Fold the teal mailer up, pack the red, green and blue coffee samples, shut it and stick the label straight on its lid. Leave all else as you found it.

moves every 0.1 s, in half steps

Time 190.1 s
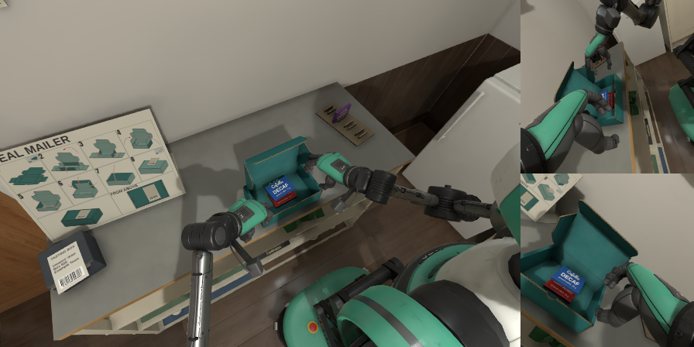C558 R546662348483596523443472577047t515516624i524578626m506578625r490541564l478540558e638669328 L500656305506600507435509424047t514484624i523422626m506422625r490460566l478461560e484631205

R603474558483476485500
R603478558482474484500r500499501
R603482558483474483500r500499501
R602486557485472484500
R599490557485470484500r500500501
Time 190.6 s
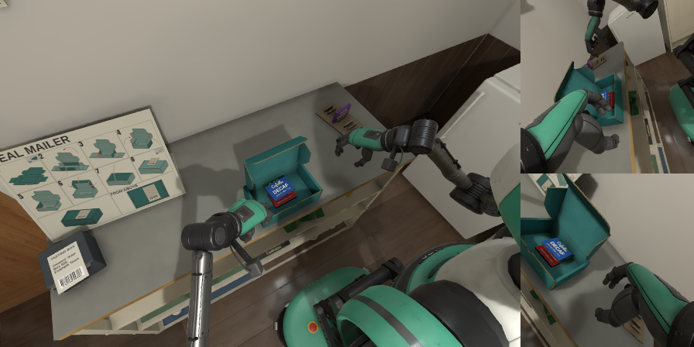C558 R572658362493600506423491564047t515516624i524578626m506578625r490540565l479540559e659664333 L500656305506600507435509424047t514484624i523422626m506422625r490460566l478461560e484631205

R587492548486474486500
R570494539490480488500
R540498522495488494500l500499501
hold
R500500500
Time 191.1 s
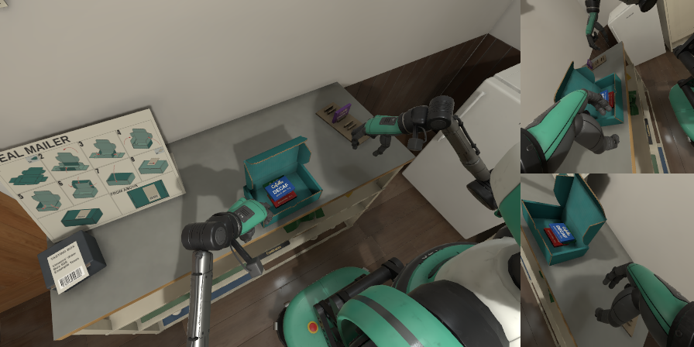C558 R584657369500600500415500553047t515516624i524578626m506578625r490540566l478539560e669659334 L500656305506600507435509424047t514484624i523422626m506422625r490460566l478461560e484631205

hold
hold
B499502500
B496510500
B491520500
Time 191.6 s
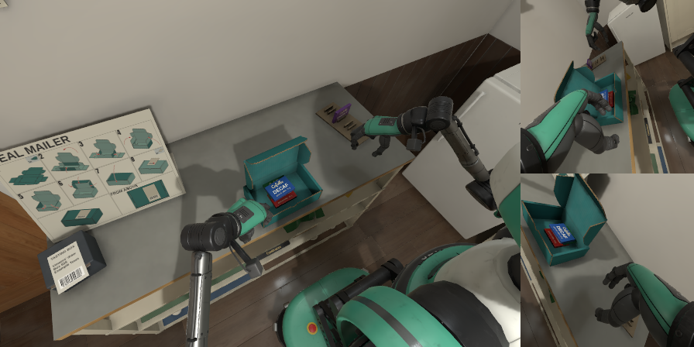C558 R583657368499600500416500554047t515516624i524578626m506578625r490540566l478539560e668659334 L499656304505600506435508424047t514484624i523422626m506422625r490460566l478461560e483631204

B486531499
B482537499
B481541499
B482539499
B485534499
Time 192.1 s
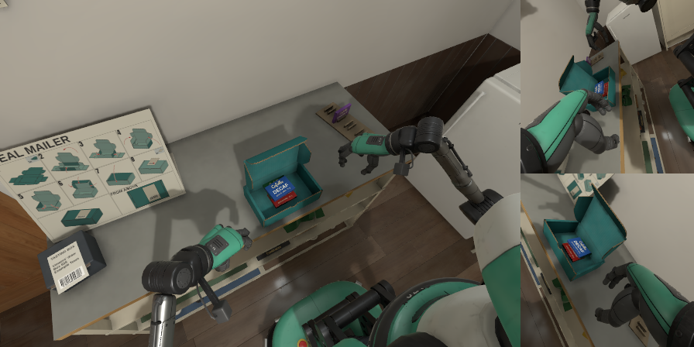C558 R570657350500600500416500554047t515516624i524578626m506578625r490540566l478539560e656659318 L486656287506600507435509425047t514484624i523422626m506422625r490460566l478461560e471631189

B488526499
B492516500
hold
hold
hold
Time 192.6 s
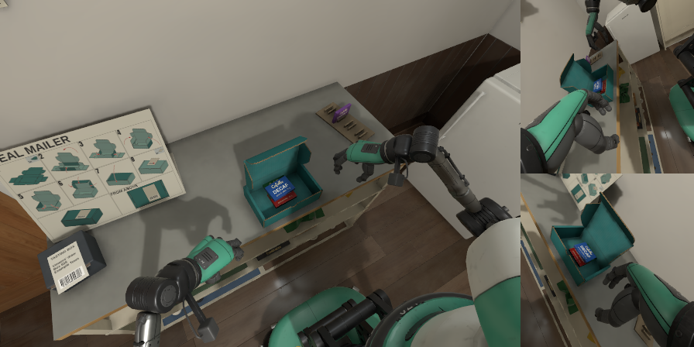C558 R567657346500600500416500554047t515516624i524578626m506578625r490540566l478539560e651659311 L483656282506600507435509425047t514484624i523422626m506422625r490460566l478461560e466631182

hold
hold
hold
hold
hold
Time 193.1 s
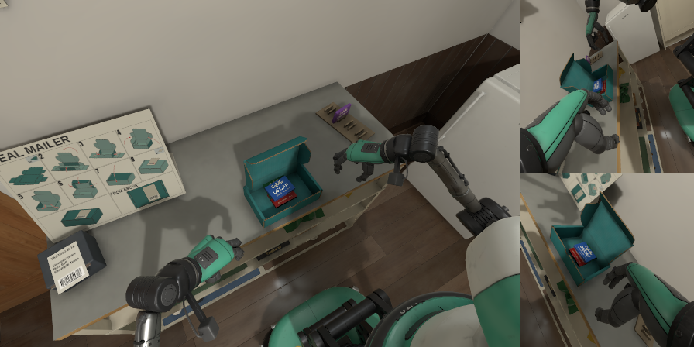C558 R567657346500600500416500554047t515516624i524578626m506578625r490540566l478539560e652659311 L482656282506600507435509425047t514484624i523422626m506422625r490460566l478461560e466631182

R497482512502498503500t500502500i500498500m500498500 L506502533502494499500t501502501i500498500m500498500
R493466523503498507500t500505500i500495500m500495500 L506506562503486498500t501507501i500493500m500493500
R490458529505498509500 L501508568503484498500t500512500i500487500m500487500e471456541
R490466526503498507500t500504500i500498500m500498500 L499510560503488498500t500515500i500484500m500484500e488518548
R489468522505498506500t501514498i499493499m500494499r500500498l501501498 L502508557503492498500e497556554
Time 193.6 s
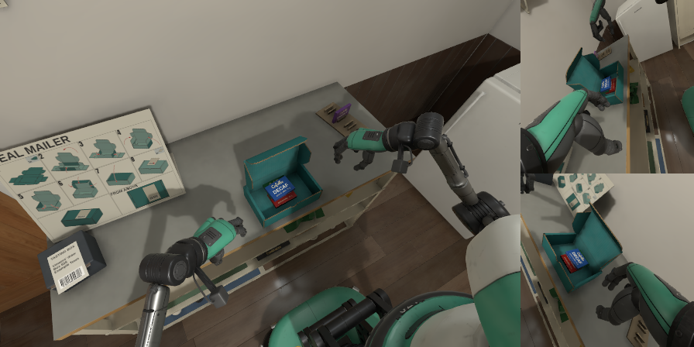C558 R565649351494600503415494552038t515521624i524573626m506574625r490540566l478539560e649657314 L483658296507599508442511419076t515498625i524407626m506407626r490460566l478461560e461626190

R492466522505498506500t500501500i500498500m500499500r501500500l501500500 L502508557502492499500
R487456531506498508500i500501500 L499512572503494500500
R481446543505498509500i500503500r500500501l500500501 L492520593504496499500
R467448552502502506500i500502500 L478526604506500501500
R454456555498504501500 L463528604504504502500
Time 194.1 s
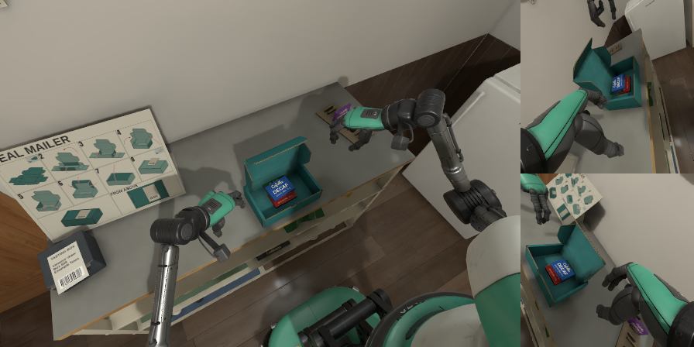C558 R559638361489599506415488552036t515521624i523572625m506572625r490540566l479539560e642652321 L480663317508599511445513418083t515502625i524404626m506404625r490460566l478461560e462641211

R439464546498508497500 L455528595504516505500
R428470532495514494500 L455528585505528506500
R418478519493518491500 L458528575505536509500
R415482512491518489500 L463528568505538509500
R413486506491518489500 L479534570503534507500
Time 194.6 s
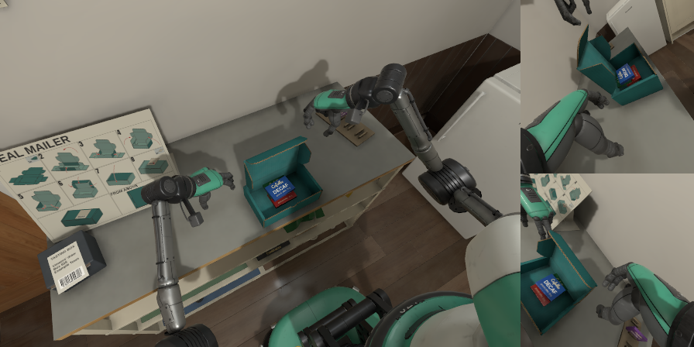C558 R540632367497600500422498562036t515521624i523573625m506572625r490540566l479539560e622641330 L470670337506599512424512436083t515502625i524404626m506404625r490460566l478461560e468642238

R413488500491518489500 L500542577501528504500
R414488495493516491500 L534542581498520501500
R417490489495514491500e436446503 L561534577497514500500
R428496483e457450504 L575528565
R443500479499504498500e477462503 L574522554498502501500
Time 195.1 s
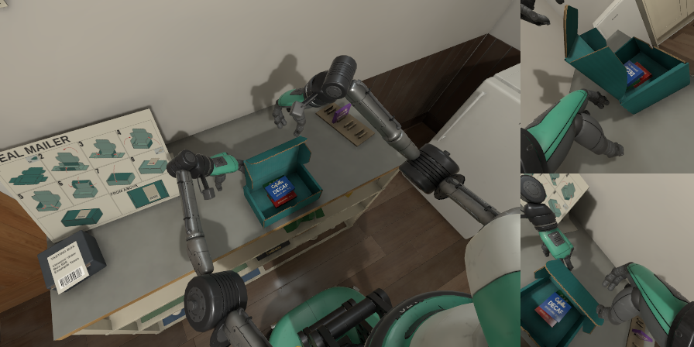C558 R520630365505600495429507570036t515521624i523573625m506572625r490540566l479539560e603628331 L481679356507599509416511447083t515502625i524404626m506404625r490460566l478461560e480636262

R453510476e486476501 L569520542
R458518477e491484502 L566516534
R464526480e496490501 L561512525
R469528481e498492501 L559510519e515506509
R480518488e501492502 L540504512
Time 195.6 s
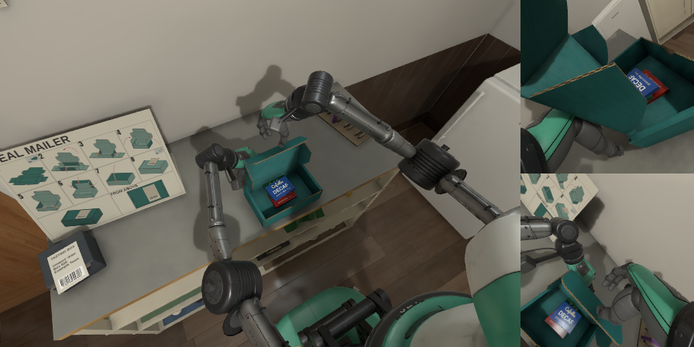C558 R510635359505600495429507570036t515521624i523573625m506572625r490540566l479539560e601623332 L497683363507599508416510447083t515502625i524404626m506404625r490460566l478461560e488637268

hold
L502500499
R500500500
hold
R500510500499500498500
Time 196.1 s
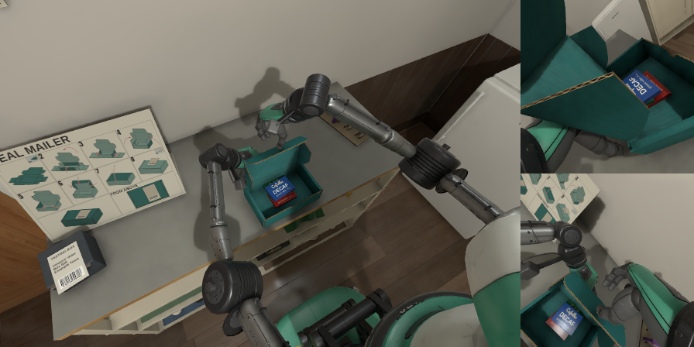C558 R510636359505600495429507570036t515521624i523573625m506572625r490540566l479539560e601623332 L498683364507599509416510446083t515502625i524404626m506404625r490460566l478461560e488637268

R502530499495500497500
R502550496492500493500
R504552492
R506544485
R514532473505500503500
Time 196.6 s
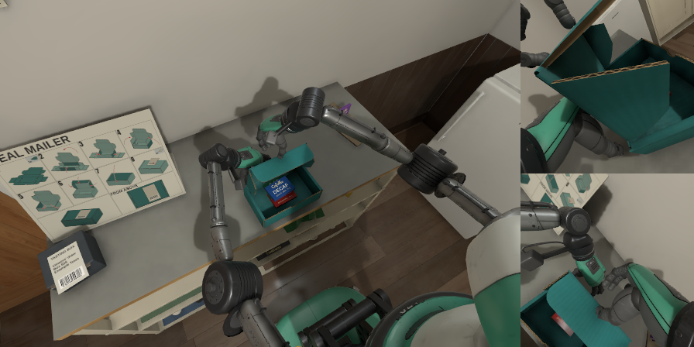C558 R511645357508599491430512570039t514519624i523573625m506572625r490540566l479539560e601627331 L498683363507599509416510446083t515502625i524404626m506404625r490460566l478461560e488637268

R521530465510500510500 L504500499
R524532463516500513500t501504500 L510502497
R524536463518500516500 L517502492
R524538463519500518500t501508500 L521502491
R522540467521500519500t500510500 L518502491
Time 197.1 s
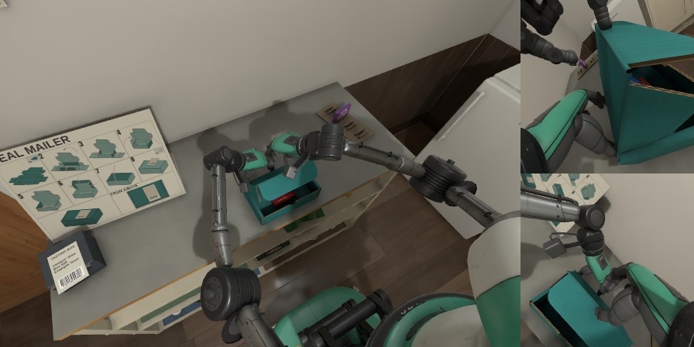C558 R516651347495600505429493571041t515516625i523573625m506572625r490540566l479539560e613637331 L502683362506599509416510446083t514502625i523404626m506404625r490460566l478461560e487640266

R519536469518500519500t500509499
R514530476515500516500t500511499 L506500498t502498500m500501500
R508520488t500513499 Lt503494501i501502500m500503500r500500498l501500499
Rt501513499 Lt503489502i501504501m500506500r500500497l501500497
Rt501513498 Lt503492501i501503500m500504500
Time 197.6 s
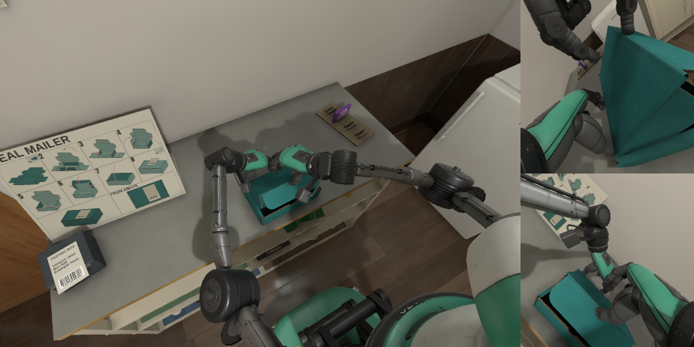C558 R519655343487598513430482570041t515517625i523573625m506572625r490540566l479539560e622644329 L502683361507599509416510446074t512496625i522406626m506408625r490460564l479461558e486640265

Rt501514498 Lt503497500m500501500r500500497l501500497
R498506504t501514498 Lt503502500i502500500m500498500r500500497
R500508500498500497500t501515498e501494502 Lt503504500i502498500m500497500l500499498
R502508493491500492500e495490504 Lt503504500r500499499
R506508488486500486500t501514497 Lt503503500m500498500r500499500l500500501
R508508481483500483500 Lt503503500r500499501
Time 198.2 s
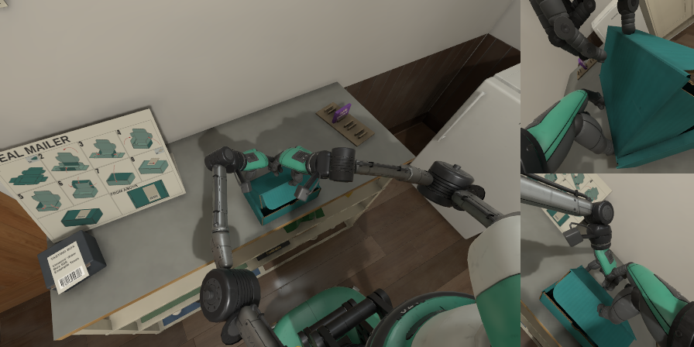C558 R520656341493600507430490570032t514525624i523573625m506572625r490540566l479539560e620642329 L502683361507599508416510446076t512498625i522407626m506406625r490459561l479460555e487640265

R508508481483500483500t502507498 Lr500500502l500500502
R506504485484500487500t502503500 Lr500500502
R504502489491500492500t502499501 Lt502500500l500500501
Rt502496501 Lt501498500i501500500m500501500
R502502499504500505500t501494501 Lr500500499l501500499
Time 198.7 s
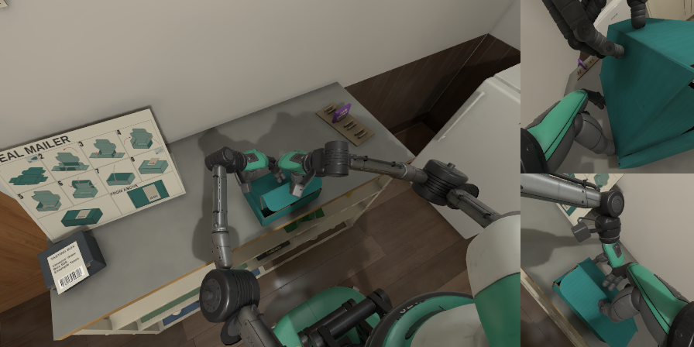C558 R521657337503600497429505571027t516530623i523573625m506572625r490540566l479539560e616641329 L502683361507599508416510446078t515499625i523406626m506405625r490459563l478460557e486640265

R502504499510500510500t500493501 Lr500500498
R503506498514500514500t500493501 Lt500501500
R503508498518500516500t499494501 Li500499500m500499500
R503510500519500518500t499495501 Lt500502500r500500501
R501514502521500519500t499496501 Ll500500501
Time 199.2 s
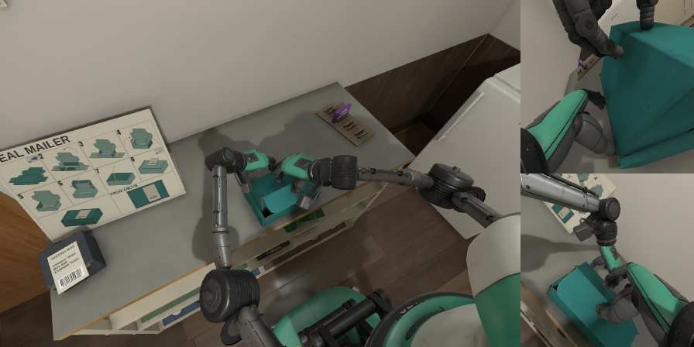C558 R521658338491599509430488570037t516521624i523573625m506572625r490540566l479539560e623644328 L502683361507599509416510446079t514499625i523406626m506406625r490459562l479460556e487640265

R499518506521500519500t498498501
R498524510519500518500t498500500 Lt501499500m500501500
R497528512518500519500 Lt501497500i500501500r500500499l500500499
R499528511517500517500t498505499 Lt501497500m500502500r500500498
R501522507516500513500t498508499 Lt501499500m500501500l500500498
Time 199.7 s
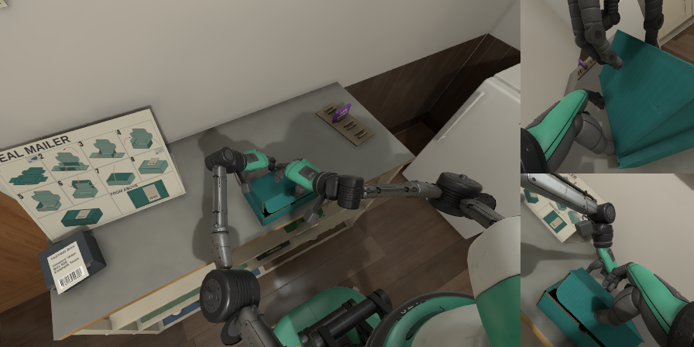C558 R520663339476594523434466567045t516513625i523573625m506572625r490540566l479539560e631649325 L502683361507599509416510446076t514497625i522406626m506406625r490459562l479460556e487640265

R499516506513500510500t498511499 Lt501501500i502500500m500499500
R499510506508500507500t498512499 Lt501502500i502499500
Rt498514499 Lt501502500r500500501l500500501
Rt498515499 Lt501502500r500500502
Rt498515498 Ll501500502
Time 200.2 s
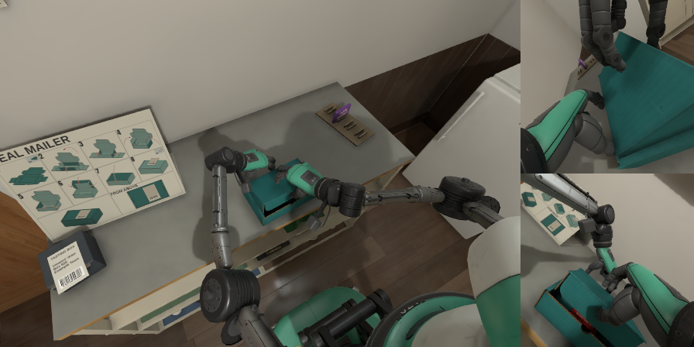C558 R520664339472592528435460565042t515516625i523573625m506572625r490540566l479539560e633651324 L502683361507599509417510446078t513499625i521406626m506406625r490459562l478460556e487640265

Rt499515498 Lt502502500i502499500m500499500r500500502
R498504507t499514498 Ll501500502
Rt500510499
Lr500500501
Rt501505499i500499500 Lt501496500i502501500m500502500r500500499l500500499
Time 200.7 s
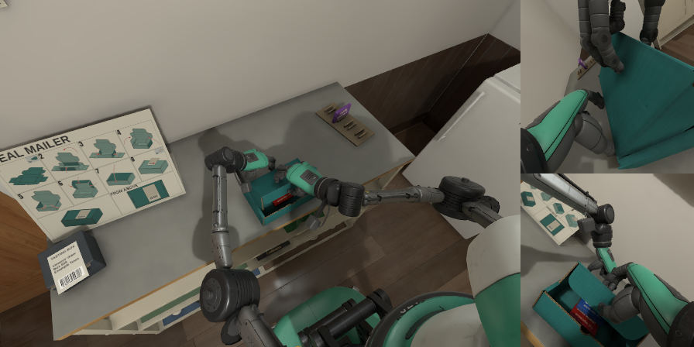C558 R520664340471592528435460565032t514526624i524573625m506572625r490540566l479539560e633651324 L502683361507599508416510446080t514500625i522406626m506405625r490459564l479460558e487640265

Rt501504500 Lt501495500i502502500m500503500r499500497l500500498
R498506501501500502500t501502500
R503514500505498506500i500498500 Lt501499500i502500500m500501500r500500497l500500498
R507524497509496508500t502501500 Lt501502500i502499500m500499500r500499499
R508528494510496510500t501501500e530510489 Lt501503500i502498500m500498500
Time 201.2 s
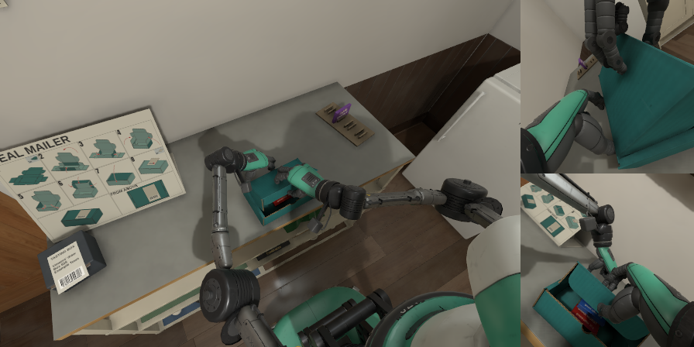C558 R521666340468590531436456563033t515525624i524573625m506572625r490540566l479539560e636652322 L502683361507599509416510446074t514497625i522407626m506407625r490459561l479460555e487640265

R508528491509498508500t501500500i500498500 Lt501503500r500500501l500500501
R507524489502500503500 Lt501503500r500500502
R507518489495500494500t500500499 Lm500499500l500500502
R505510493486500486500i500497499 Lr500500502
R502504496480500478500t499503499m501499500 L502500499t501501500
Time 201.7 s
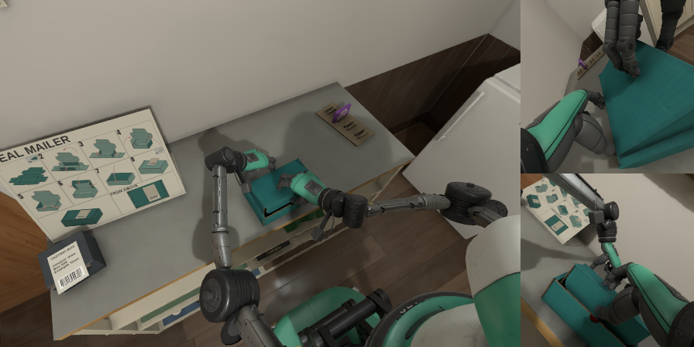C558 R522671337468590530435457562040t516519624i524574626m506574625r490540566l479539560e638653321 L502683361507599508416510446079t514500625i522406626m506405625r490459563l478460557e486640265

R500500497474500474500i500496500 Ll501500501
R500498497472500471500t499506499m500497499l500500499 Lr500500501
R499502498472500471500t499509499i499495500m500495499r500500498l500500498
R499504498473500473500i499495499r500500497l500500497 Lt500499500
R499508498473500473500t500508499i499494499m500496499 Lt500502500i501498500m500499500r500500502l500500502
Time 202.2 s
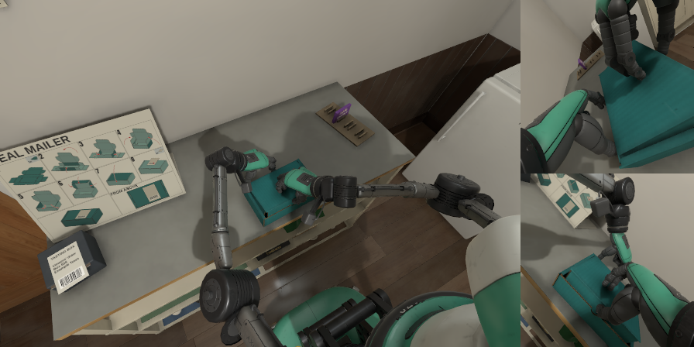C558 R523672336491599508429487569036t516522624i524574626m506572625r490540564l479539558e628649325 L502683361507599509416510446080t515501625i523406626m506405625r490459564l479460558e486641265

R498512501474500474500t500509499i500493499m500496499r500500497l501501497 Li501498499
R498518501480500478500t500506499i500495499m500498500r500500497 Li501498499
R500518500485500484500t500502500i500496499l501501498e478490505 Lr500501501
R500516497t499492501i500503500m500504501r500500502l500499504
R502514499498500497500i500505501
